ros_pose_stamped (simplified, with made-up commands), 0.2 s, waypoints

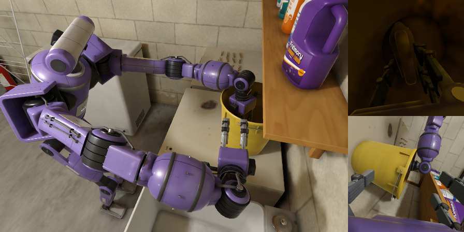R 767 -79 1129, -4 97 -22, -9 22 97, 128. L 807 183 939, 11 -1 -99, 79 -61 10, 45. Camera 725 -554 1668, -24 68 -70, 96 29 -4
right_pose: {position: {x: 0.7671, y: -0.0791, z: 1.1286}, orientation: {x: -0.048, y: 0.779, z: 0.624, w: 0.013}}
right_gripper: {position: 0.1280}
left_pose: {position: {x: 0.8070, y: 0.1828, z: 0.9389}, orientation: {x: 0.895, y: 0.442, z: 0.048, w: 0.030}}
left_gripper: {position: 0.0451}

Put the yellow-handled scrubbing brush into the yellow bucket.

right_pose: {position: {x: 0.7673, y: -0.0792, z: 1.1293}, orientation: {x: -0.048, y: 0.778, z: 0.626, w: 0.015}}
left_pose: {position: {x: 0.8070, y: 0.1828, z: 0.9369}, orientation: {x: 0.894, y: 0.444, z: 0.046, w: 0.030}}
left_gripper: {position: 0.0507}
